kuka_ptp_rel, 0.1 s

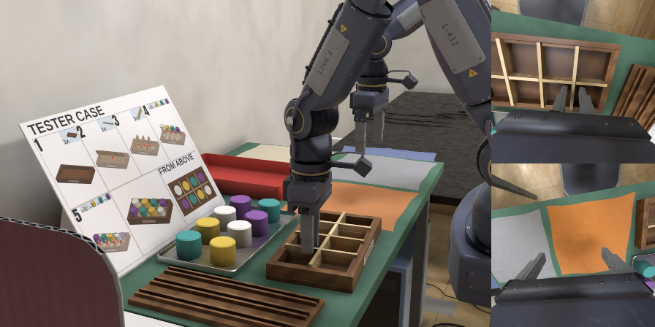R joints -10 24 1 111 -26 52 28, 412 -169 129, 0 0 -100, 0 100 0, 110. L joints -7 29 -11 121 -28 33 29, 381 225 45, 0 0 -100, -14 99 0, 22. Torso joints 495. Base. Camera -7 1102 472, 48 -83 -28, -87 -50 -2

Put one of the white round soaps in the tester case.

L: PTP_REL {A1 -0.48, A2 -1.78, A3 0.40, A4 -0.70, A5 0.86, A6 2.60, A7 -0.20}
